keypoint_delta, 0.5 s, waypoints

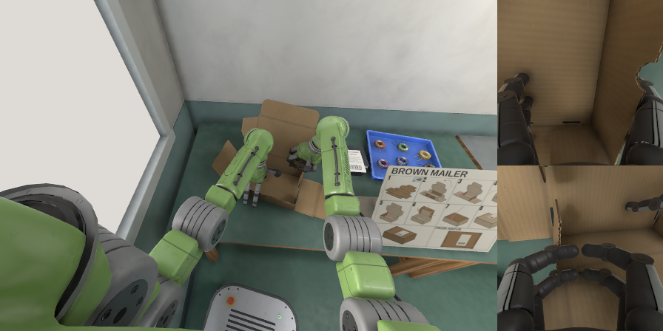R 199 666 496, -19 96 20, -92 -25 31, 3, tips 18 -9 130, 18 10 131, -18 10 131, -18 -10 131. L 29 725 421, -1 100 -10, -31 -9 -94, 126, tips 18 73 147, 18 -76 145, -18 -78 146, -18 74 146. Base. Camera 1526, 0 80 59, 100 0 0

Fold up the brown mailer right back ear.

R487511455496502484488500486t501498502i500500500m500500501r500500500 L500512502501493497493504483t500499501i500505502m500503501r500500501 B500500500
